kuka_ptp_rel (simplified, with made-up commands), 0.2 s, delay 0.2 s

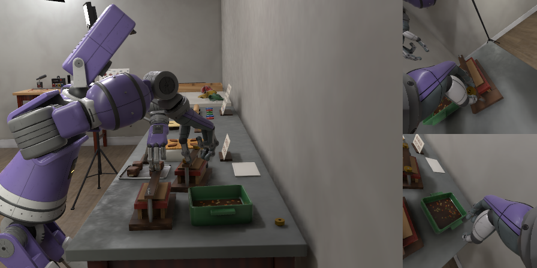R joints 144 79 -99 113 100 -68 3, 468 -292 218, 0 0 -100, 85 52 0, 35, tips 15 22 124, 24 72 125, 6 72 125, -10 40 66. L joints 113 36 -82 131 88 -59 6, 327 -38 121, 1 0 -100, -1 100 0, 18, tips 16 -30 124, 24 -62 125, 6 -64 124, -10 -43 56. Torso joints 431. Base. Camera 486 -1320 490, -1 98 -20, 100 0 -3

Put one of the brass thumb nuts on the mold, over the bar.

R: PTP_REL {A1 -0.02, A2 -0.04, A3 -0.01, A4 -0.06, A5 0.01, A6 0.02, A7 -0.02}
R: GRIP(35.6)
L: PTP_REL {A1 0.15, A2 -0.05, A3 0.21, A4 -0.50, A5 0.55, A6 -0.14, A7 -0.50}
L: GRIP(3.9)
